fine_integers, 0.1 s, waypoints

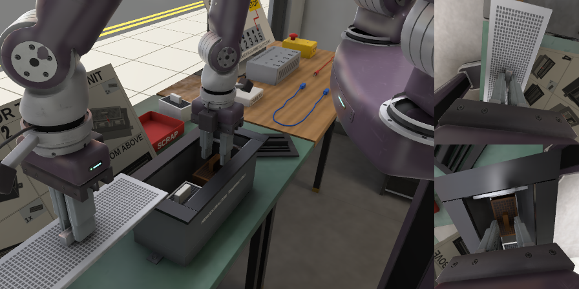R 364 -13 114, -1 -1 -100, -93 37 0, 34. L 491 326 209, 1 0 -100, 93 -37 1, 11. Base. Camera 280 647 549, 11 -84 -52, -99 -15 4
36355,-1288,11420,17524,-25941,28,3400,49128,32582,20938,25948,17644,132,1149,0,0,0

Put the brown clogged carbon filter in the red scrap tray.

36259,-1334,9744,17581,-25858,70,3400,49077,32562,21002,26017,17530,113,0,-18,-25,12
